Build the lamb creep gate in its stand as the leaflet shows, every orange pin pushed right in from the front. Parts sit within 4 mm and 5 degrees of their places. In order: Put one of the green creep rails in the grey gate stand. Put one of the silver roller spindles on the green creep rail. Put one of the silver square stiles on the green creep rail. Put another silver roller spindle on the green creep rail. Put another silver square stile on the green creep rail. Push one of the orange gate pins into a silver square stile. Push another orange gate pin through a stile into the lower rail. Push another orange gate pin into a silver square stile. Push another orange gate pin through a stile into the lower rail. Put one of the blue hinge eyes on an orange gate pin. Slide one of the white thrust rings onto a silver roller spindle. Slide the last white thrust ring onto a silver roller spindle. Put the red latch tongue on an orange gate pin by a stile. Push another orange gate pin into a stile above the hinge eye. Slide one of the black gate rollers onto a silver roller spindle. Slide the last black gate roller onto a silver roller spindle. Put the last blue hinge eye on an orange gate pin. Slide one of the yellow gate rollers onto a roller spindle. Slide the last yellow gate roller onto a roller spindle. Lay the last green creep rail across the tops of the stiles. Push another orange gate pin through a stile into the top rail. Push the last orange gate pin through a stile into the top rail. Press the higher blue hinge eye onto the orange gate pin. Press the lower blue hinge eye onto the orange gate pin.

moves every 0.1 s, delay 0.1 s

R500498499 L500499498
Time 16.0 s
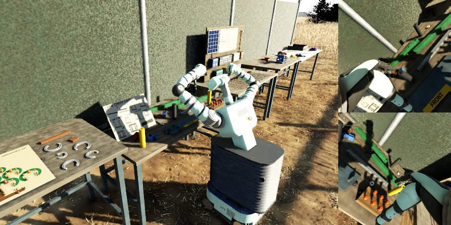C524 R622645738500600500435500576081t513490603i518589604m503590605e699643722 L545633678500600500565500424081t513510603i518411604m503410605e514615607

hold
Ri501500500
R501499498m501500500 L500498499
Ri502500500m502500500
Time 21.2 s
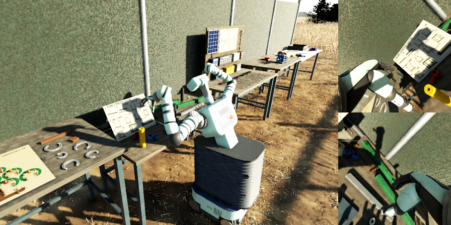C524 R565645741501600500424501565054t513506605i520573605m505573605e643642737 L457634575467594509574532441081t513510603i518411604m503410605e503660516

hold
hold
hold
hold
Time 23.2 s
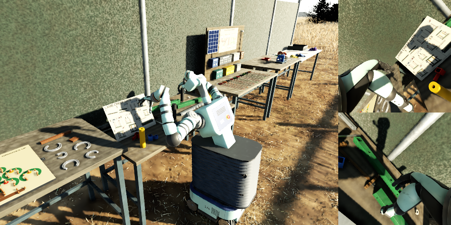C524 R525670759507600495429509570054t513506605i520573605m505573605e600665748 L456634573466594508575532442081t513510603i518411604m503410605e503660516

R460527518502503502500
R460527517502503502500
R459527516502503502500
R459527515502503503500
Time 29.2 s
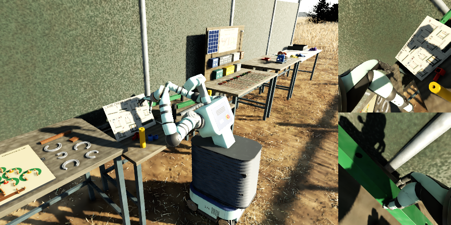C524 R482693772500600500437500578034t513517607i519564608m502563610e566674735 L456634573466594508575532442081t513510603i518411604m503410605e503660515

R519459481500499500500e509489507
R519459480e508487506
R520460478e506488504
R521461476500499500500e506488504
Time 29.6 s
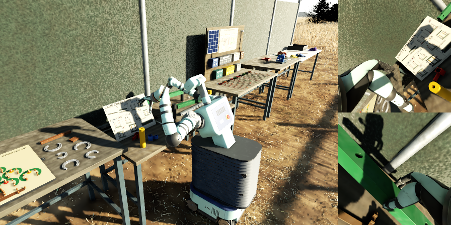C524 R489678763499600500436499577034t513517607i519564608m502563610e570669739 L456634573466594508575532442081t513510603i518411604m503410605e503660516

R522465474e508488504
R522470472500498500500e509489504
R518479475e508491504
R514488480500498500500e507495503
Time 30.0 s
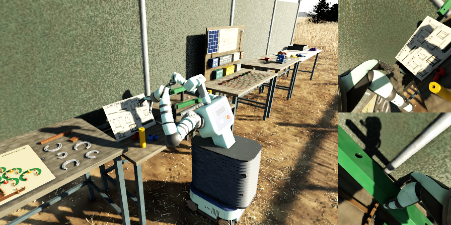C524 R498666752498600502435498576034t513517607i519563608m502563610e575665741 L456634573466594508575532442081t513510603i518411604m503410605e503660516

R508494489e503498501
Re499499499
hold
hold
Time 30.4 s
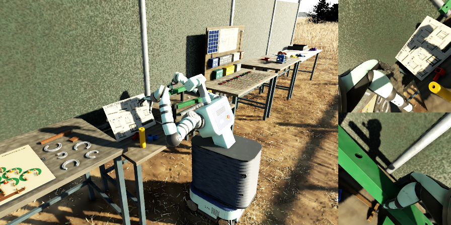C524 R500665748498600501433498575034t513517607i519564608m502563610e577664742 L456634573466594508575532442081t513510603i518411604m503410605e503660516

R502494498
hold
B497501499
B488505497
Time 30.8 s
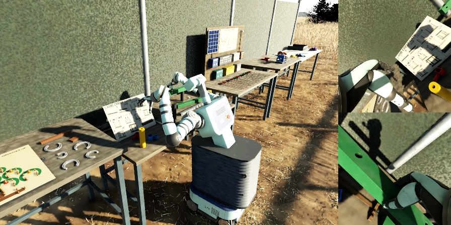C524 R500665748499600501434498575034t513517607i519564608m502563610e577664741 L456634573466594508575532442081t513510603i518411604m503410605e503660515

B475511495
B463517492
R504489493501500500500 B454521490
B448523489
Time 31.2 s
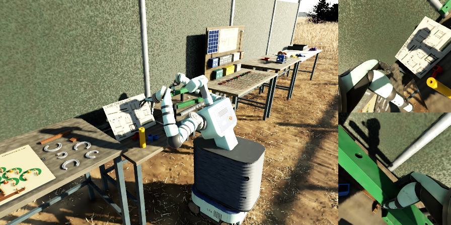C524 R509665738499600501435498576034t513517607i519564608m502563610e588663727 L461634564466594509574532441081t513510603i518411604m503410605e508660502

R501496499 B447523489
B450522489
B456519491
B465515493
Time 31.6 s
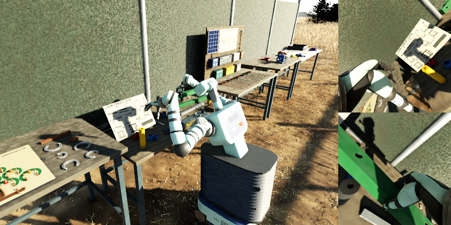C524 R525665718499600501438498578034t513517607i519564608m502563610e602664706 L471634546467594510572532438081t513510603i518411604m503410605e515660484

B476511495
B489505497
hold
hold
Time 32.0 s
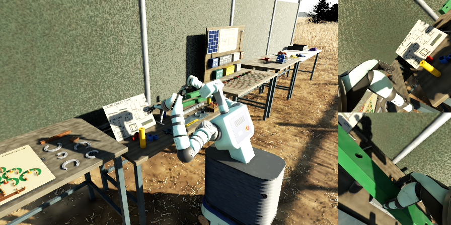C524 R531665710499600502439498579034t513517607i519564608m502563610e606664699 L475634539467594511571532437081t513510603i518411604m503410605e517659479

hold
hold
hold
hold
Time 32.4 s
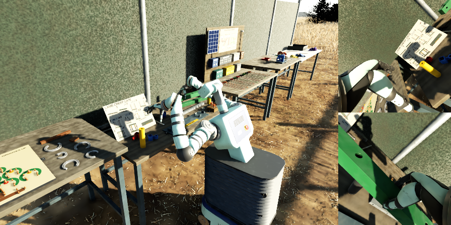C524 R530665711499600501439498579034t513517607i519564608m502563610e606664700 L474634539467594511571532437081t513510603i518411604m503410605e517660479

hold
hold
hold
R505502492500499500500
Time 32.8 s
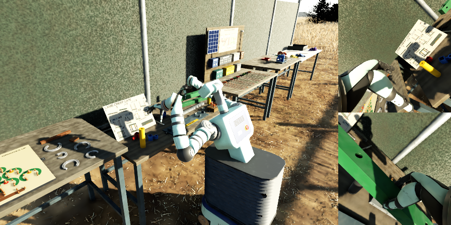C524 R530665711499600501439499579034t513517607i519564608m502563610e606664700 L474634540467594510571532437081t513510603i518411604m503410605e517660479

R507511485500497500500
R509521478500496501500
R511528473500496501500
R512531471500495500500e510526501
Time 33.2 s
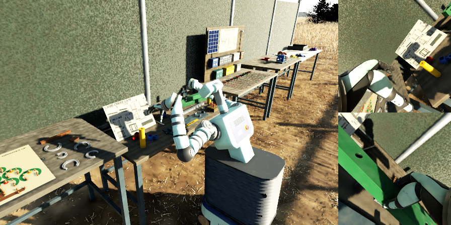C524 R533674703498600502435498576034t513517607i519564608m502563610e611670701 L474634539467594511571532437081t513510603i518411604m503410605e517660479

R511531470500495500500e508527500
R511532470500496500500
R511531471500496500500
R509523477500496500500
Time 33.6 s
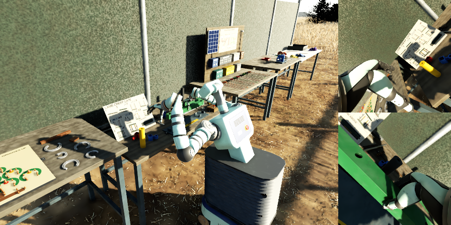C524 R537691691498600502430497571034t513517607i519564608m502563610e616681701 L474634539467594511571532437081t513510603i518411604m503410605e517660479

R507514483500497500500
R505505491
hold
hold
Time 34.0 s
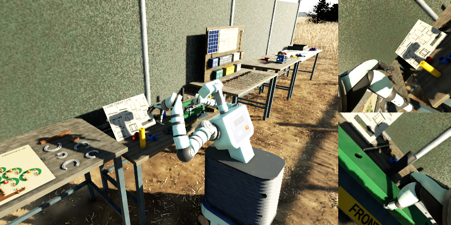C524 R539698684498600502428497569034t513517607i519564608m502563610e617684701 L474634539467594511571532437081t513510603i518411604m503410605e517660479

R501494499
R501494499
hold
hold
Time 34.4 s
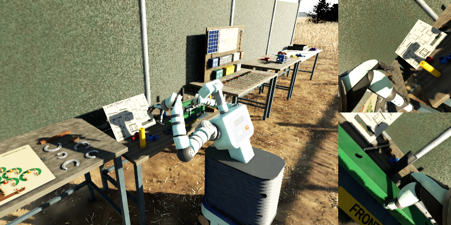C524 R539698685498600502428497569034t513517607i519564608m502563610e617684701 L474634539467594511571532437081t513510603i518411604m503410605e517660479

R501494500
hold
R501494500
hold
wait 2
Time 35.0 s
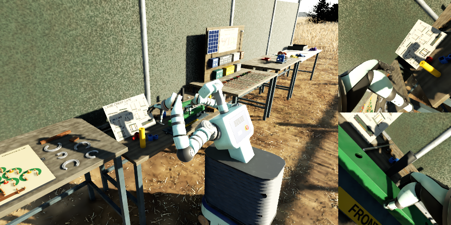C524 R539698685498600502428497569034t513517607i519564608m502563610e617684701 L474634539467594511571532437081t513510603i518411604m503410605e517660479

R501500499
R501506499
R502508499
R502507499
